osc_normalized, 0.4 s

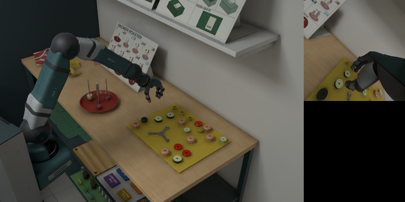R 635 -130 149, 7 -2 -100, 97 -24 7, 38, tips 15 20 124, 24 73 125, 7 74 125. Base. Camera -461 -941 1081, 66 49 -57, 60 -80 0

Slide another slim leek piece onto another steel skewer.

[0.088, -0.532, -0.075, 0.114, -0.034, -0.345, 0.21, 0.000, 0.000, 0.000, 0.000, 0.000, 0.000, 0.000, 0.000, 0.000, 0.000, 0.000, 0.000]
